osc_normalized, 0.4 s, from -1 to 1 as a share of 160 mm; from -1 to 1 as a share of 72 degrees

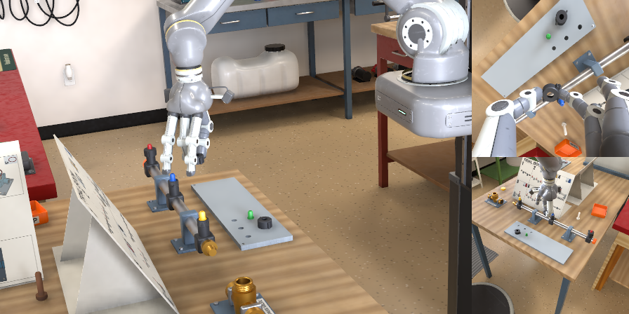R 557 -182 170, 0 0 -100, 57 82 0, 27, tips 0 -26 175, 30 95 176, 0 24 177, -30 95 177. Base. Camera 786 1535 735, -17 -93 -32, -98 21 -7

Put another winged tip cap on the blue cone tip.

[0.191, -0.001, 0.005, -0.001, -0.003, 0.591, 0.84, 0.000, 0.000, 0.000, 0.000, 0.000, 0.000, 0.000, 0.000, 0.000, 0.000, 0.000, 0.000, 0.000, 0.000, 0.000]
